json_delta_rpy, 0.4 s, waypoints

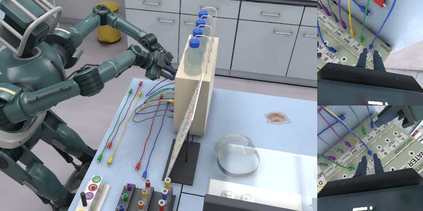R 540 234 175, 71 35 -61, 0 87 50, 20. L 540 343 94, 71 -34 -61, 0 87 -49, 19. Base. Camera 770 -1015 1048, -17 75 -64, 97 23 0

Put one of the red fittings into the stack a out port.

{"right": {"position": {"x": -59.6, "y": -45.0, "z": 35.0}, "rotation": {"roll": -5.3, "pitch": 4.1, "yaw": -17.8}}, "left": {"position": {"x": -66.4, "y": 23.3, "z": 88.9}, "rotation": {"roll": 6.1, "pitch": 2.5, "yaw": 11.2}}, "base": {"forward": -0.1, "left": 0.0, "turn_left": 0.0}}
